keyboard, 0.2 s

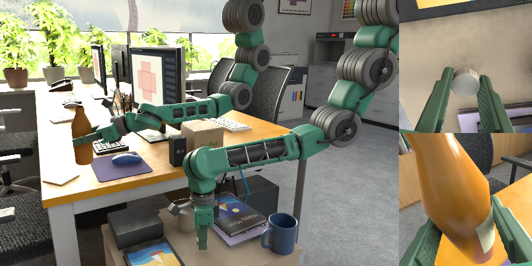R -385 296 907, -95 30 4, 1 -12 99, 58. L 8 543 705, 0 100 0, -10 0 99, 31. Base. Camera 1193, 0 29 96, 100 0 0

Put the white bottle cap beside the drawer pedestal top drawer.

R> a40 f5 w5 k3 e3 l1 x10 L> d3 f11 e1 x31
